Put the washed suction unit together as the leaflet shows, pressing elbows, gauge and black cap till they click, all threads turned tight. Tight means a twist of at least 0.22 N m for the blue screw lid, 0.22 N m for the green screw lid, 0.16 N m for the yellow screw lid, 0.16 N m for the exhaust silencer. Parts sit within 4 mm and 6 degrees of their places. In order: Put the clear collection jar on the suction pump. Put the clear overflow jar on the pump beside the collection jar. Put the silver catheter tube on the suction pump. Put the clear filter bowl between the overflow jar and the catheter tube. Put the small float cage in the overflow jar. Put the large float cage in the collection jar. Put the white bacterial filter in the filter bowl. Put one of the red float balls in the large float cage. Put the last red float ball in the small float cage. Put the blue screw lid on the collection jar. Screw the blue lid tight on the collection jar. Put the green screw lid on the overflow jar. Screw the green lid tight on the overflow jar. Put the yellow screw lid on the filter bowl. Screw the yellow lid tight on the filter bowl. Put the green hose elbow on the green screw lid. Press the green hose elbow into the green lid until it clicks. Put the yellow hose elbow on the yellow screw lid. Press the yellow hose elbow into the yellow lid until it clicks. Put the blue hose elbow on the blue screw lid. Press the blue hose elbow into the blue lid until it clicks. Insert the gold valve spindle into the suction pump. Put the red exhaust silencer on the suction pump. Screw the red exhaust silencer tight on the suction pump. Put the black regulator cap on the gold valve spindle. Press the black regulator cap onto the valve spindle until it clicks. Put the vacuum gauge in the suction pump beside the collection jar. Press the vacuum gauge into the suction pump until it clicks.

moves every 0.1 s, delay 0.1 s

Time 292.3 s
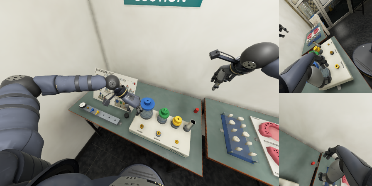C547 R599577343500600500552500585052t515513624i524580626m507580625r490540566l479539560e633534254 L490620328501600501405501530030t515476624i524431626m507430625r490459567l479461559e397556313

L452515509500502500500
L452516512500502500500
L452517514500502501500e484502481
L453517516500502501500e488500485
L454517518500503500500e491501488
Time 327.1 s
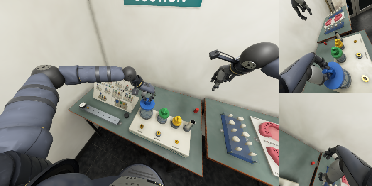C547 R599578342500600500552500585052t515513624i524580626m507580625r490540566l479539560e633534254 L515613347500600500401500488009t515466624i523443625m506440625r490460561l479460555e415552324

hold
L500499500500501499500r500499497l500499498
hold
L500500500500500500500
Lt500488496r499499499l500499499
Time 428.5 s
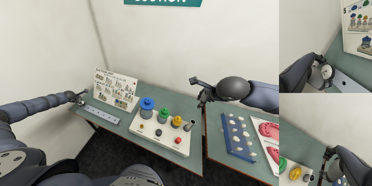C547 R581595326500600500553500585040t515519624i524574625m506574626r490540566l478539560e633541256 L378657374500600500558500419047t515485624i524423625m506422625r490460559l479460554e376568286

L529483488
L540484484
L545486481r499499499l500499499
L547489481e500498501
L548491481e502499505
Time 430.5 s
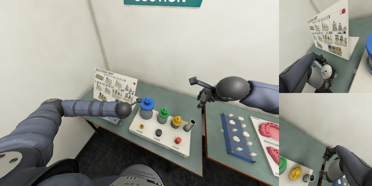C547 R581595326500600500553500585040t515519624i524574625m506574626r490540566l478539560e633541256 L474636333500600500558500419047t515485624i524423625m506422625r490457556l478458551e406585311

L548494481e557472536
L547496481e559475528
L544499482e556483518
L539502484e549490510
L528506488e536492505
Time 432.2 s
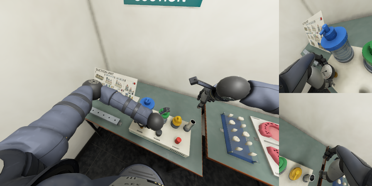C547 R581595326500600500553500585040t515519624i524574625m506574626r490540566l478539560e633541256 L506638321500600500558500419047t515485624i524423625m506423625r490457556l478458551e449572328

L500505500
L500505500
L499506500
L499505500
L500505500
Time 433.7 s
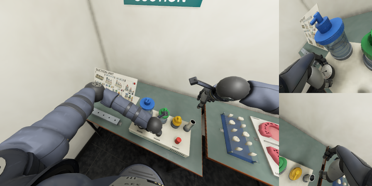C547 R581595326500600500553500585040t515519624i524574625m506574626r490540566l478539560e633541256 L506648321500600500558500419047t515485624i524423625m506423625r490457556l478458551e450575327

hold
L500500500
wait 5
Lt500492499i500504499m500504499
Lt500499500i500501500m500501500
Lt500501500i500499500m500499500
L500500499t500502500i500497500m500497500
Lt500503500i500496500m500496500
Lt500507500i500492500m500493500r500501502l500501501
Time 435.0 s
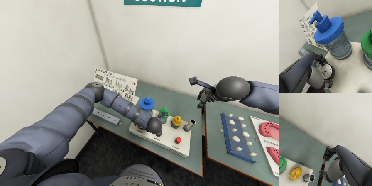C547 R581595326500600500553500585040t515519624i524574625m506574626r490540566l478539560e633541256 L506648321500600500558500419052t515487624i524420625m506420625r490457556l478458551e450575327

Lm500493500r500503503l500501504
Lr500502506l500501503
Lm500498500r500501504l501501505
Lr500500503l501500503
Lr500500502l500500503
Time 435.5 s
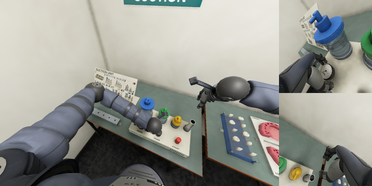C547 R581595326500600500553500585040t515519624i524574625m506574626r490540566l478539560e633541256 L506648321500600500558500419065t515494624i524413625m506413625r490460561l478460555e450575327

Lr500500502l500500502
L500495500r500500502
L500486500r500500502
L501482498r500500502l501500501
L505486493
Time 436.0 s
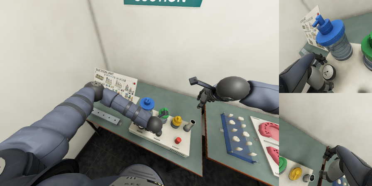C547 R581595326500600500553500585040t515519624i524574625m506574626r490540566l478539560e633541256 L506644321500600500558500419066t515494624i524413625m506413625r490460565l478460558e450574327

L509492487
L513497482l500501501
L512502482
L508507489
L503509495
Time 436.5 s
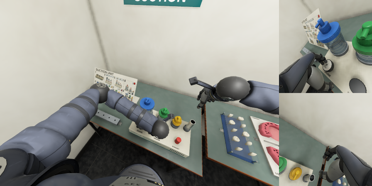C547 R581595326500600500553500585040t515519624i524574625m506574626r490540566l478539560e633541256 L511642313500600500558500419066t515494624i524413625m506413625r490460566l479461560e455576326

hold
hold
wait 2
L500501500
L500504500
L500506500
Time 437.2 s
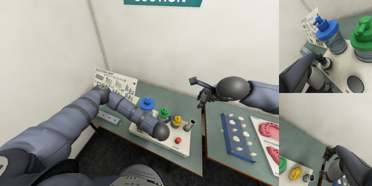C547 R581595326500600500553500585040t515519624i524574625m506574626r490540566l478539560e633541256 L511644312500600500558500419066t515494624i524413625m506413625r490460566l479461560e457578325

L500509500
L500511500i499499500m500500501
L500512500
L499513500
L499514500i500499501m501500502
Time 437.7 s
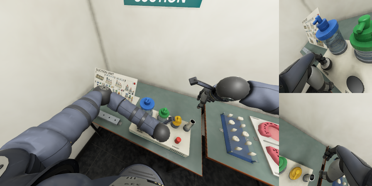C547 R581595326500600500553500585040t515519624i524574625m506574626r490540566l478539560e633541257 L511645313499600502559503419066t515494624i523413625m506413624r490460566l479461560e458579326

hold
Lm501499503
Li500498501
hold
hold
L499499500i500497500m502499502
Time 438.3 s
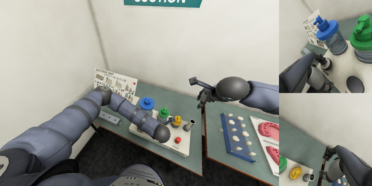C547 R581595326500600500553500585040t515519624i524574625m506574626r490540566l478539560e633541257 L511645314498600504559504419065t515494624i523414626m506413625r490460566l479461560e459579326

L499484500495501498500
L500471500i500499500e496481507
L501463495i500501500m499500499e505469508
L504458486e514458508
L506455479500502500500m499500499e523449505
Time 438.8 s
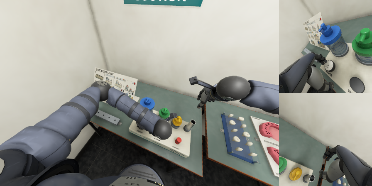C547 R581595326500600499553501585040t515519624i524574625m506574626r490540566l478539560e633541256 L512634311500600500558500418067t515494624i523411626m507412626r490460566l479461560e458571327

L508457476500511500500e524442502
L508462474499521500500e523437496
L507469474499530501500e516443494
L506473476500535501500e508456493
L505476478500535500500e500464494
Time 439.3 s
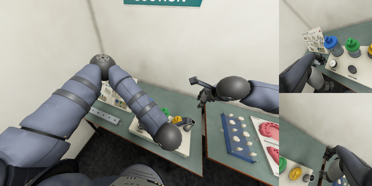C547 R581595326500600499553501585040t515519624i524574625m506574626r490540566l478539560e633541256 L515615300500600500539500408067t515494624i523412626m506412625r490460566l479461560e469541327

L505479479499531500500e496471495
L505484483499524500500e496482497
L504488488500516500500
L502494494500508500500
hold
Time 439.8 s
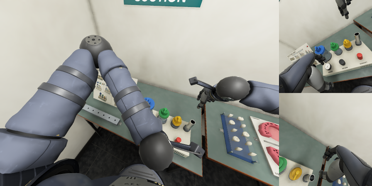C547 R581595326500600500553500585040t515519624i524574625m506574626r490540566l478539560e633541256 L518603289500600500483500401067t515494624i523412626m506412625r490460566l479461560e469528325

hold
hold
hold
hold
hold
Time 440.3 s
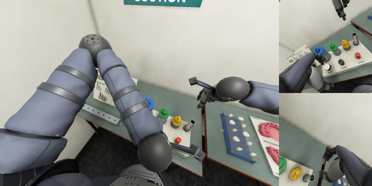C547 R581595326500600500553500585040t515519624i524574625m506574626r490540566l478539560e633541256 L518603289500600500481500402067t515494624i523412626m506412625r490460566l479461560e469528324

hold
hold
hold
hold
hold
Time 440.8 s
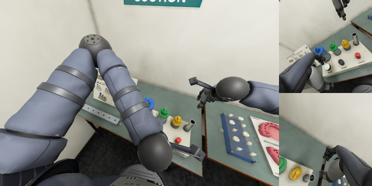C547 R581595326500600500553500585040t515519624i524574625m506574626r490540566l478539560e633541256 L518603289500600500481500402067t515494624i523412626m506412625r490460566l479461560e469528325

done
